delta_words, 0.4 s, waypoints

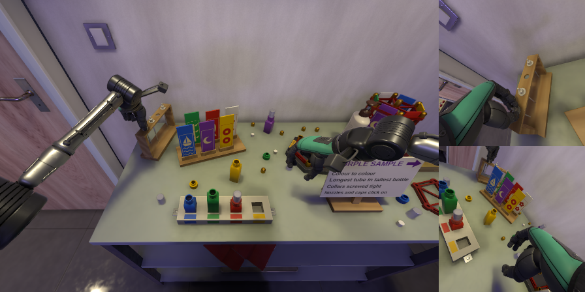R 227 396 311, 1 100 1, -49 0 87, 38, tips 15 20 125, 24 73 126, 6 74 125, -10 41 66, -21 39 59. L -285 411 532, 0 100 1, 51 1 -86, 7, tips 15 -36 125, 23 -57 125, 6 -59 126, -10 -40 59, -21 -40 54. Base. Head 0 40. Camera 1362, 0 70 72, 100 0 0

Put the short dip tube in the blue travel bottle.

R right 0 close 1t500500500i500500500m500501500r500500499l501500500 L up 49 away 1 tipaway 0 close 7t502489497i499505498m500505499r499498497l500499497 B500500500
